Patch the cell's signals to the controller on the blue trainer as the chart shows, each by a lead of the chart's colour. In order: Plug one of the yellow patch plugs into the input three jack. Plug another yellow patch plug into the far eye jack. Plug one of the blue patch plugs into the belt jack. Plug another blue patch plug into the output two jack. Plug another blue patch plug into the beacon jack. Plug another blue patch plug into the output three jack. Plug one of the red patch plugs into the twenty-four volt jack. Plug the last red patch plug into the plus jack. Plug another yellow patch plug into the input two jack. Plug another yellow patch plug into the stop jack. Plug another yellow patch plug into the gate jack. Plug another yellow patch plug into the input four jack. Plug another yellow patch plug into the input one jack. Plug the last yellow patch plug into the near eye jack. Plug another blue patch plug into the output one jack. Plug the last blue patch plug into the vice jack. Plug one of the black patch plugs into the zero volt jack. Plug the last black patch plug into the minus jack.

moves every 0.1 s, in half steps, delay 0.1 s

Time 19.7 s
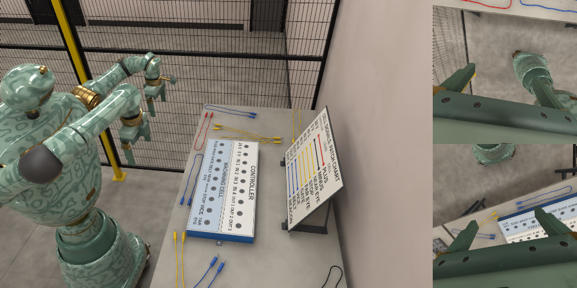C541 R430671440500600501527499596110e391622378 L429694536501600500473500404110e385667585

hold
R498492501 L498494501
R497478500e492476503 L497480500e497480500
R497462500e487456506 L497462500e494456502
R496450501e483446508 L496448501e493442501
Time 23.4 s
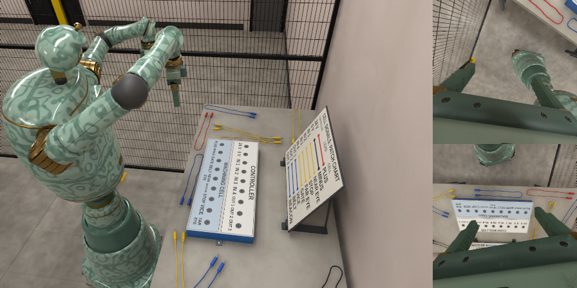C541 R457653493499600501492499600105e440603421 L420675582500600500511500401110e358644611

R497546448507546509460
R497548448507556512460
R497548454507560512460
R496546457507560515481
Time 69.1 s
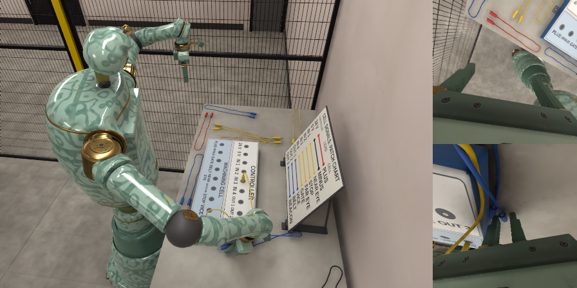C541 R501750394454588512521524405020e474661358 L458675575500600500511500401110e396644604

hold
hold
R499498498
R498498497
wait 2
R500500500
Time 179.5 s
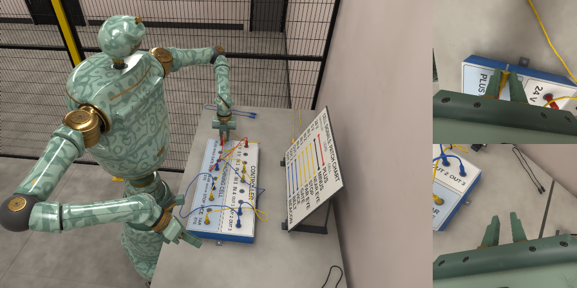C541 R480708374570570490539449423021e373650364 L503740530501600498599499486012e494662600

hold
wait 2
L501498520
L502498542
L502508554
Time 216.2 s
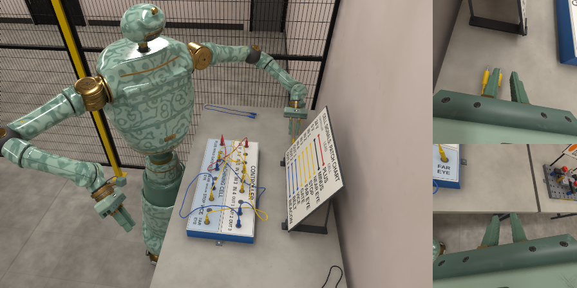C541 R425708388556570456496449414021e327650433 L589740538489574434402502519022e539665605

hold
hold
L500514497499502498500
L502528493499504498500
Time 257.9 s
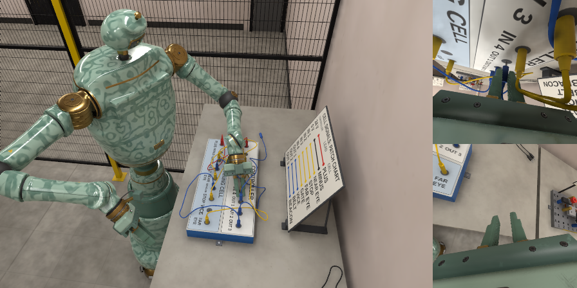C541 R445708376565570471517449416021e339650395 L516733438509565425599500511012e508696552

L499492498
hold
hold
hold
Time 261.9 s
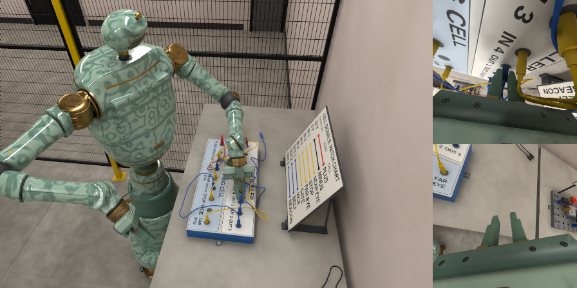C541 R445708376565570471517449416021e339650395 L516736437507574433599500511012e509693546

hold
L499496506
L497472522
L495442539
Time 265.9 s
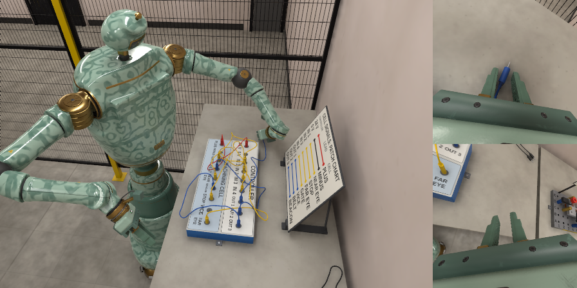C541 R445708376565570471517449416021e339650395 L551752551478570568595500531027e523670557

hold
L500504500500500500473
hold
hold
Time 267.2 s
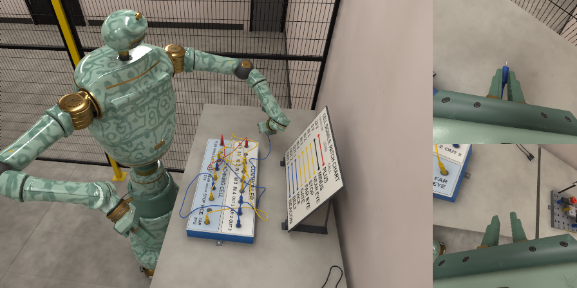C541 R445708376565570471517449416021e339650395 L551734551479571568595500530011e526657564

L496384501e502428532
L497400500501498502500
L497422500
L498456501
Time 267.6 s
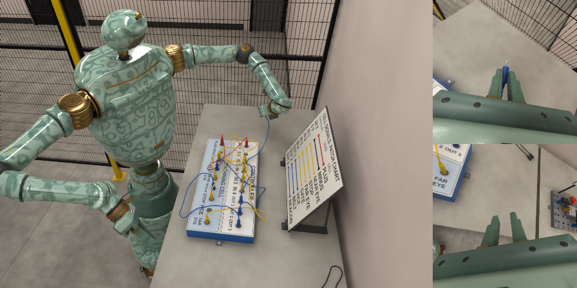C541 R445708376565570471517449416021e339650395 L551715550479571567595500530011e526646569

L498484501
hold
hold
L488500479496504501500
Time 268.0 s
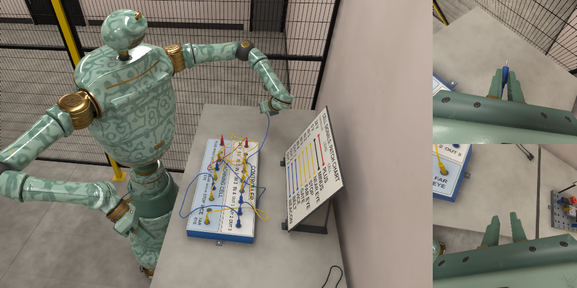C541 R445708376565570471517449416021e339650395 L551711551478570568595500531011e526642569

L474504451491512502500
L459504423485522504500
L450502402479530506500
L445498393473536508500
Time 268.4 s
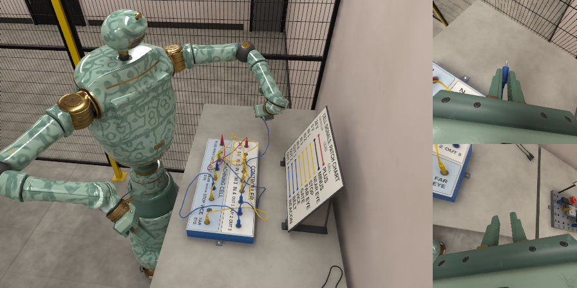C541 R445708376565570471517449416021e339650395 L544712538485575564598504519011e527643566

L443496390469538509500
L442494388465538510500e500516472
L440492386462536513500e500520472
L440490386460534514500e499522470
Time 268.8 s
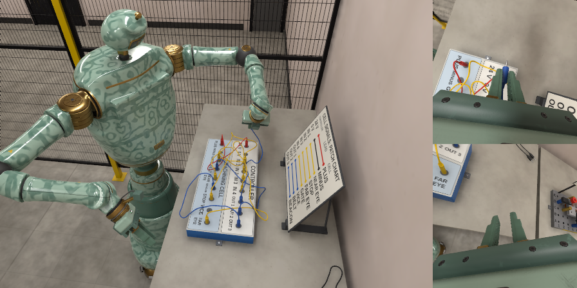C541 R445708376565570471517449416021e339650395 L532711514495587548599512489011e527644559

L439490385458534515500
L440490382456532515500
L440492382452528517500
L438492380451526519500
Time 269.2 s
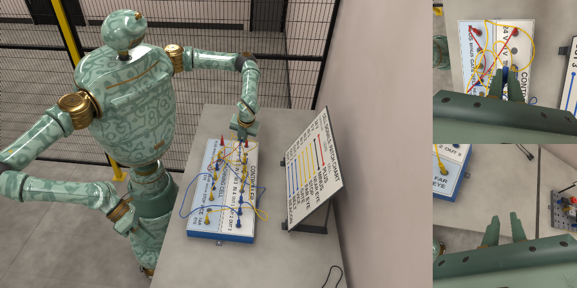C541 R445708376565570471517449416021e339650395 L518708489493597521591515462011e526649551

L439492378449522520500
L437492376448518521500
L436492377446516522500e481566467
L436494377445512524500e475574466
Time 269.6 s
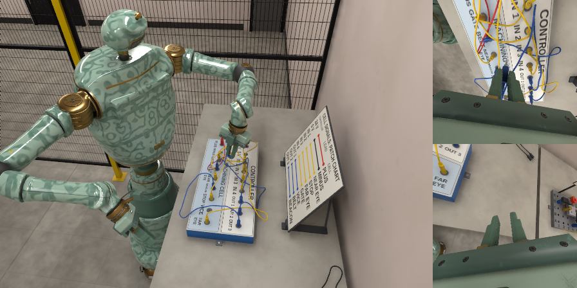C541 R445708376565570471517449416021e339650395 L503706460477596484581510442012e523661541

L437498376446508525500e470576465
L438508380447502524500e461580464
L443524390452498523500e453584466
L456558415465498517500e450584476
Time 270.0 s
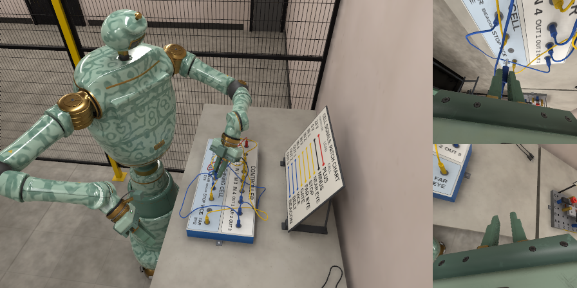C541 R445708376565570471517449416021e339650395 L490708435460579453578502437012e515677533

L472590446477498510500e452576487
L488594472487496506500
L496578488
L499546498
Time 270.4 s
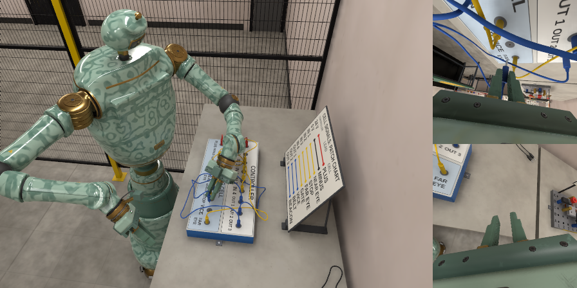C541 R445708376565570471517449416021e339650395 L486726428457571444579500439012e507689531

hold
L500502500
hold
hold
L500504500
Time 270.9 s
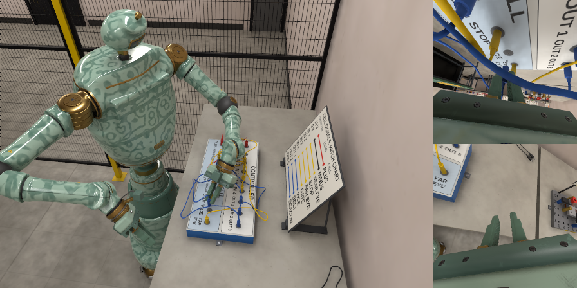C541 R445708376565570471517449416021e339650395 L485728427457571444579500439012e506690531

L500510500
L499516498
L497518500
L498516501
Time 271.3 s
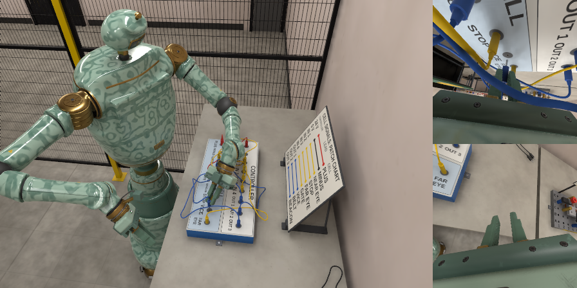C541 R445708376565570471517449416021e339650395 L485730427457571444579500439012e505691531

L501512502
L500508500
L500508500
L501512502
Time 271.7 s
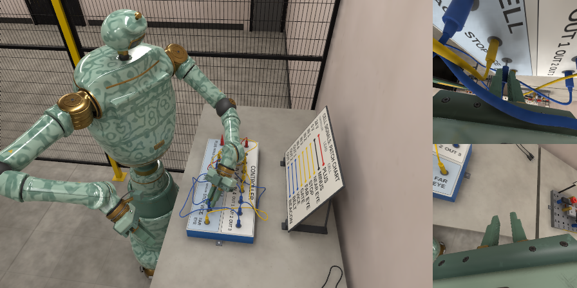C541 R445708376565570471517449416021e339650395 L485733427457571444579500439012e504692531

L501512502
L501510502
hold
hold
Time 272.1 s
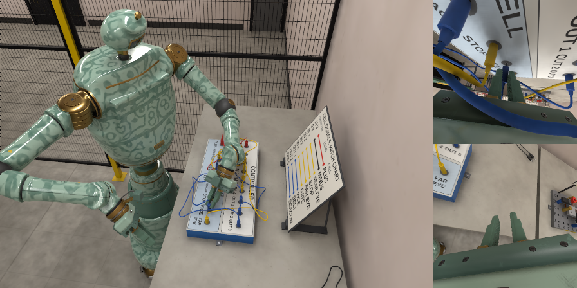C541 R445708376565570471517449416021e339650395 L485734427457571444579500439012e504693531

L501510502
L501516502502500496500
L501516502
L503514500503500498500
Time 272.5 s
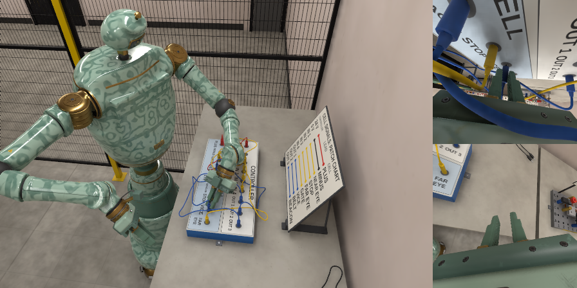C541 R445707376565570471517449416021e339650395 L485735427458571444579499439012e504693530

hold
hold
L503518500503500498500
L503522500505500496500
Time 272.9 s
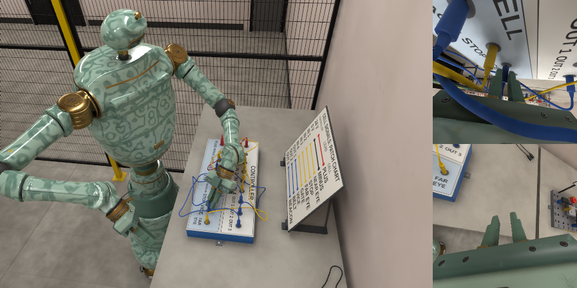C541 R445708376565570471517449416021e339650395 L485735427457571444579499439012e504693530

L503522500
hold
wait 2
L503510500502498499500
L503506500
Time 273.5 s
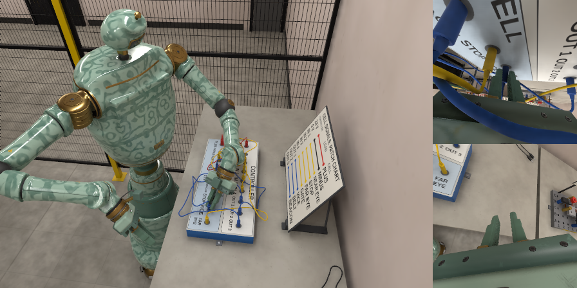C541 R445708376565570471517449416021e339650395 L485736427457571444579499439012e503693530

L503502500500500500500
L503498500
hold
hold
L500500500
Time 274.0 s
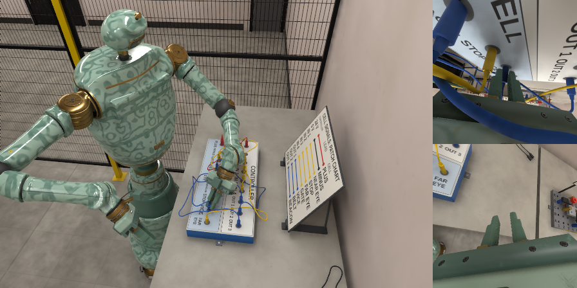C541 R445708376565570471517449416021e339650395 L485736427457571444579500438012e504693530

L500500500499500498510
hold
hold
L500500500
L502496503
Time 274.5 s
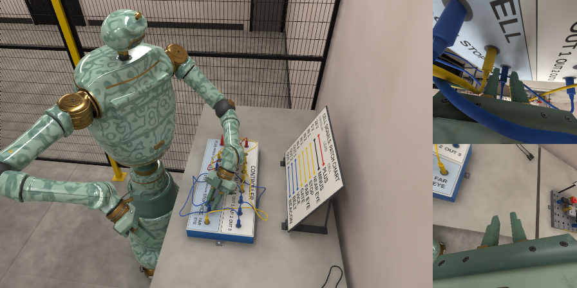C541 R445708376565570471517449416021e339650395 L485736427457571444579499438022e503693530

L512470518
L523440533
L525410534
L519392531501498502500
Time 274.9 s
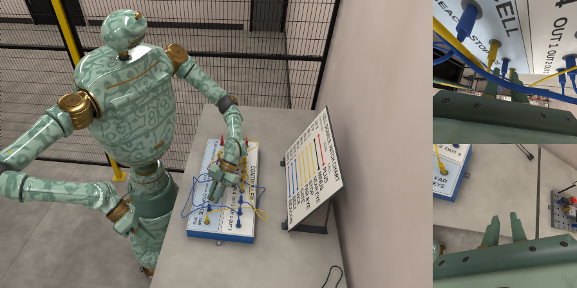C541 R445708376565570471517449416021e339650395 L489725432458571444579498439022e509689536

L526394543498496504500e536468543
L538412564492494506500e529486572
L550448585485488510500
L558478599478480515500
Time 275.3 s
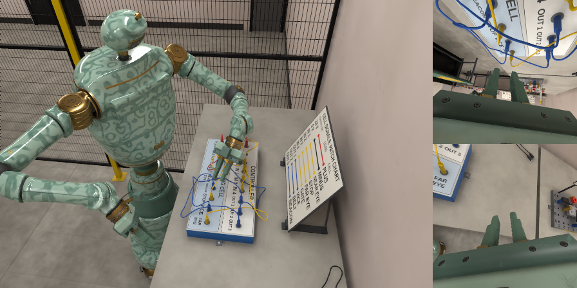C541 R445708376565570471517449416021e339650395 L496708442458567439581498442022e515685544

L559494604475474517500
L559498604474470516500
L559498604474466516500
L559498604476462514500
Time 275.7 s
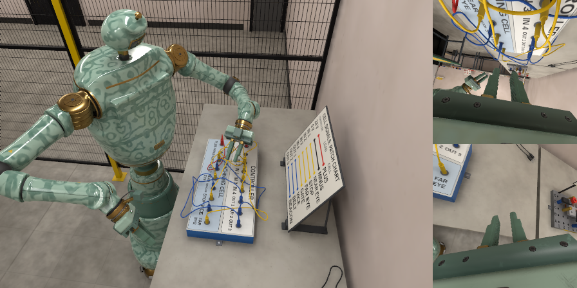C541 R445708376565570471517449416021e339650395 L509706464467551421592499461022e512690573

L561494605477456513500e437498629
L562492607480450513500e431486622
L563492608486446511500e431468613
L566494609491442507500e434452603
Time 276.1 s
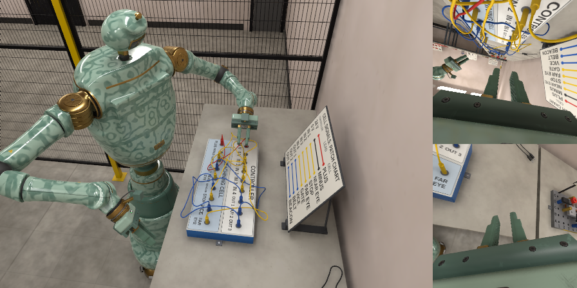C541 R445708376565570471517449416021e339650395 L523705487492536407600504493022e500689601

L567500610497438505500e436448589
L565502607500436503500e424480565
L564502603506436498500e403534536
L565504601512438496500e397568508
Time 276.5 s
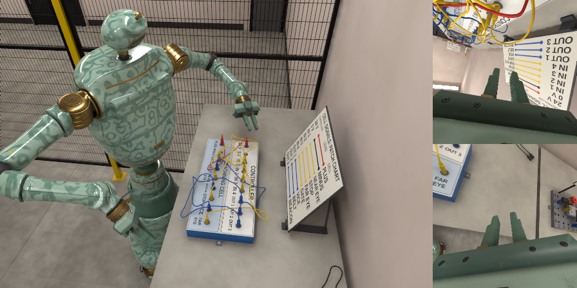C541 R445708376565570471517449416021e339650395 L538705513537536414591506542022e480683621

L559504594515446496500
L545502576512458496500
L528500544508476497500
L511500517504490499500
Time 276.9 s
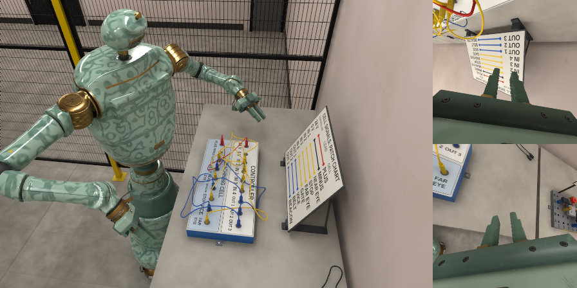C541 R445708376565570471517449416021e339650395 L547706529560540431575500566022e468692621

hold
hold
hold
B500498504
B500494511
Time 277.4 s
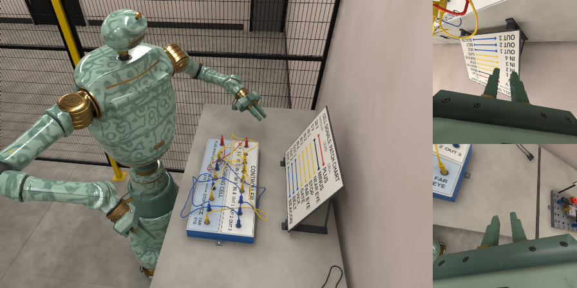C541 R445708376565570471517449416021e339650395 L548706530562541433574499568022e467693620

B500489519
B501485527
B501481535
B501476543
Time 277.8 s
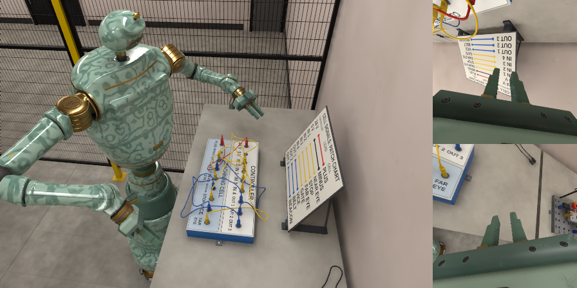C541 R451708375567570476523449417021e346650385 L544706535566541437569499572022e455693620

B502472550
B502469556
B502466562
B503463567
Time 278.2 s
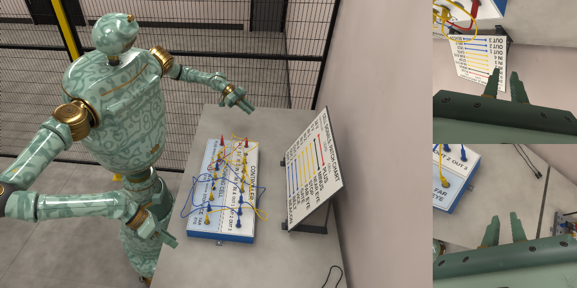C541 R464708374570570485534449421021e357650372 L535706545574541447559499581022e438693617

B504460572
B504458576
B504457579
B504456582
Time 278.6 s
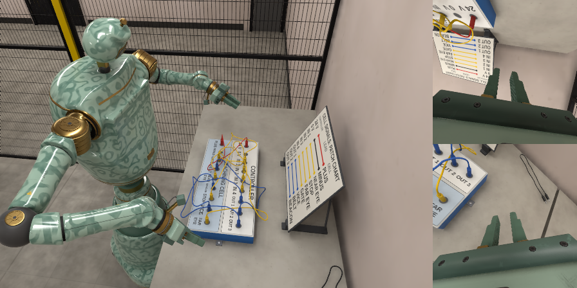C541 R485708376571570500550449430021e380650351 L518706558583541463541499591022e408693608

B504454583
B504454584
B504454585
B504454584
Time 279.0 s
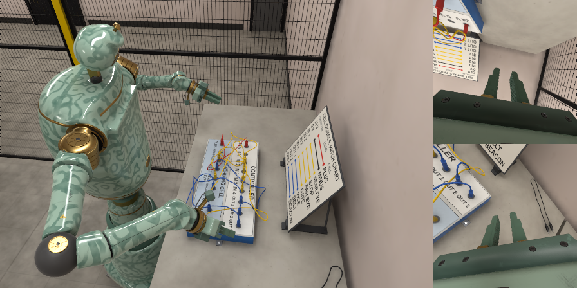C541 R508708384569570517565449444021e412650334 L495706568590541485517499599022e376693590

B504455582
B504456579
B504458576
B503460572
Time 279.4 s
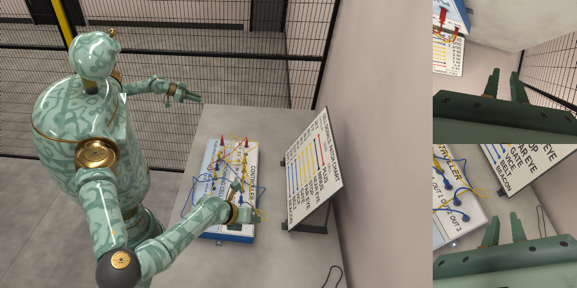C541 R528708397563570534577449462021e448650325 L471706573591541507492499600022e350693565

B503463568
B503466563
B502469556
B501472550
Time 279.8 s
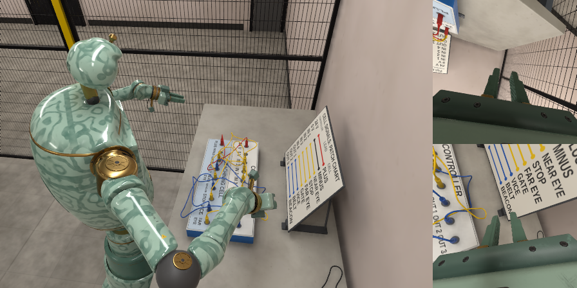C541 R543708413554570547584449480021e484650325 L448706571587541528470499595022e331693534

B501476543
B501480536
B501485528
B501489520
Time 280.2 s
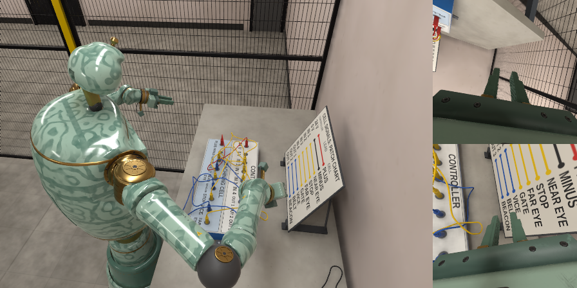C541 R549708422548570553586449489021e497650328 L437706568583541537460499592022e325693521

B500493512
hold
hold
hold
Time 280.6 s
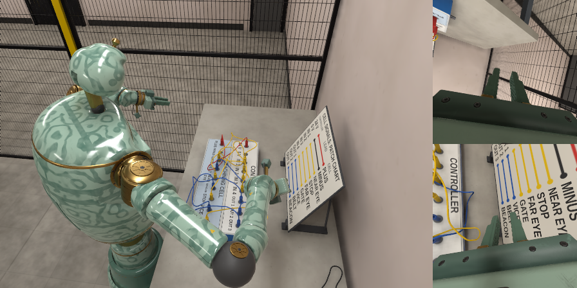C541 R551708425546570554586449493021e503650329 L433706567582541540456499590022e324693515

hold
hold
hold
hold
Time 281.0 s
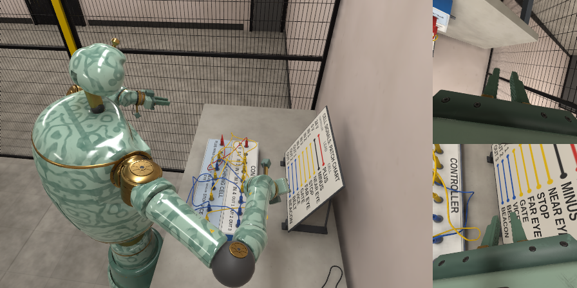C541 R551708425546570554586449493021e503650329 L433706567582541540456499590022e324693516

R500510464490506500504
R500522426477514503500
R499530396465520507500
R496536383455526510500
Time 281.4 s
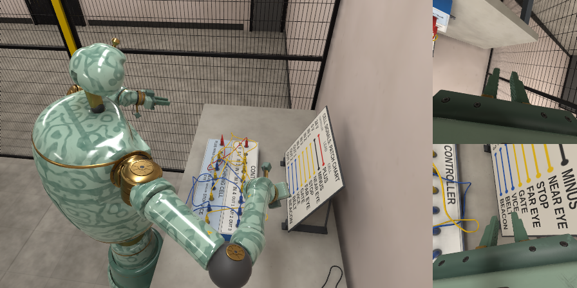C541 R551711415548576543586450492025e499649325 L433706567582541540456499590022e324693516

R497538377449528513500
R500536378447528517500
R500536378448528521500
R498536379450528524500
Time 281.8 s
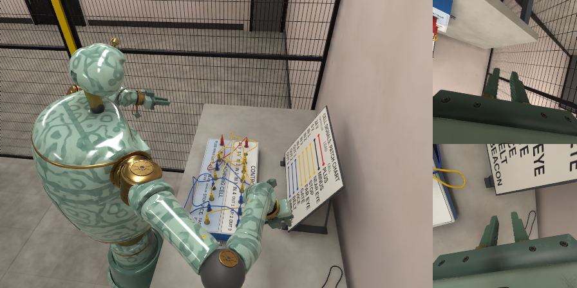C541 R551718393545589509589455492025e498649324 L433706568582541540456499590022e323693516

R498536379451528526500
R497536377451528529500
R498536379455530530500
R498536379459530532500
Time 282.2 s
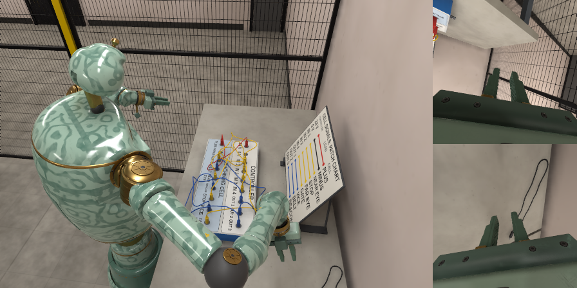C541 R551726367526592470594469487025e500650326 L433706567582541540456499590022e324693516

R498534379463530534500
R498534382468530533500e529514533
R499532383471532531500
R500528388474530528500
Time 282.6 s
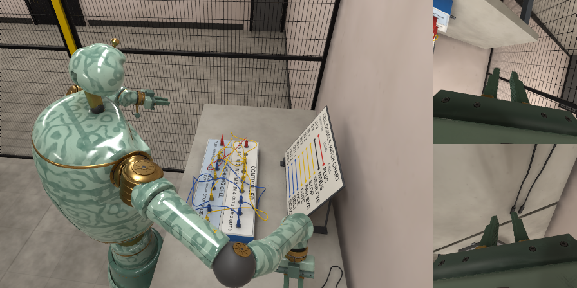C541 R550734341494583444595488471025e504653331 L433706567582541540456499590022e324693516

R499526406480526523500
R501520428488518517500
R500510459493510508500
hold
